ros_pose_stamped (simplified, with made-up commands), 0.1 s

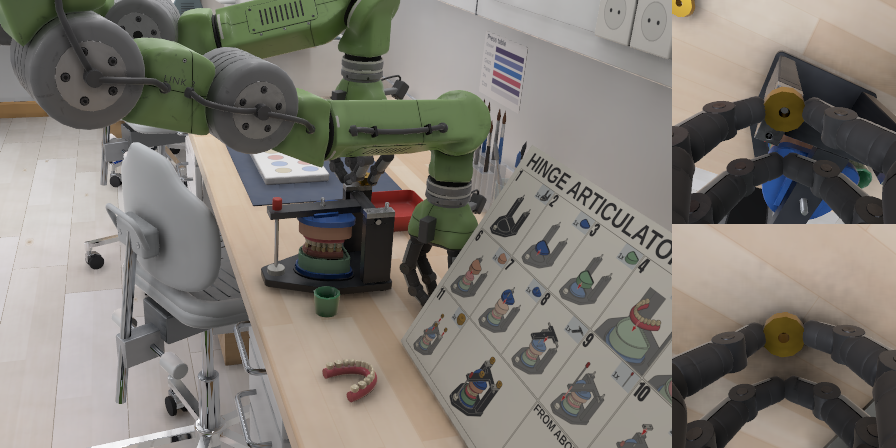R 574 -66 868, 0 0 -100, 54 -84 0, 18, tips 18 -17 146, 18 17 146, -18 6 142, -18 -6 142. L 501 102 994, -1 0 -100, 36 -93 0, 18, tips 18 17 146, 18 -17 146, -18 -6 142, -18 6 142. Base. Camera 150 -924 1396, 27 87 -41, 96 -28 4
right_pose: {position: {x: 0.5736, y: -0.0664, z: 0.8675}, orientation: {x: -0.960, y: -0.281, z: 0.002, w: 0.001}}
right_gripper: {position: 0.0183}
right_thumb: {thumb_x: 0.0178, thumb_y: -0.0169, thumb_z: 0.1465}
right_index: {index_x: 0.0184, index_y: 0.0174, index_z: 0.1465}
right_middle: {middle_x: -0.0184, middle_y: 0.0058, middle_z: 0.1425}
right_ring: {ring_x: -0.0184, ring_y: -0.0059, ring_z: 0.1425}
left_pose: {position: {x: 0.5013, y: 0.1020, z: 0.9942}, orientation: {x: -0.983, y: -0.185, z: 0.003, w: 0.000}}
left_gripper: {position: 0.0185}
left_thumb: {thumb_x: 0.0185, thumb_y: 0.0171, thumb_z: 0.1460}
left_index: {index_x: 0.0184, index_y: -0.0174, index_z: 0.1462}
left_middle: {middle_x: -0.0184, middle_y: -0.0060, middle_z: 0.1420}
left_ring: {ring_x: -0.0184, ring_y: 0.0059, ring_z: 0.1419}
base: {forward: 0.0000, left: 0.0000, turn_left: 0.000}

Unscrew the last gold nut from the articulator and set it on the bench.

right_pose: {position: {x: 0.5735, y: -0.0665, z: 0.8677}, orientation: {x: -0.960, y: -0.281, z: 0.002, w: 0.001}}
right_gripper: {position: 0.0033}
right_thumb: {thumb_x: 0.0188, thumb_y: -0.0019, thumb_z: 0.1404}
right_index: {index_x: 0.0194, index_y: -0.0035, index_z: 0.1375}
right_middle: {middle_x: -0.0184, middle_y: -0.0024, middle_z: 0.1389}
right_ring: {ring_x: -0.0184, ring_y: 0.0023, ring_z: 0.1389}
left_pose: {position: {x: 0.5056, y: 0.0966, z: 0.9945}, orientation: {x: -0.925, y: -0.381, z: 0.001, w: 0.003}}
left_gripper: {position: 0.0038}
left_thumb: {thumb_x: 0.0185, thumb_y: 0.0023, thumb_z: 0.1413}
left_index: {index_x: 0.0184, index_y: 0.0035, index_z: 0.1384}
left_middle: {middle_x: -0.0184, middle_y: 0.0023, middle_z: 0.1393}
left_ring: {ring_x: -0.0184, ring_y: -0.0023, ring_z: 0.1392}
base: {forward: 0.0001, left: 0.0000, turn_left: 0.000}
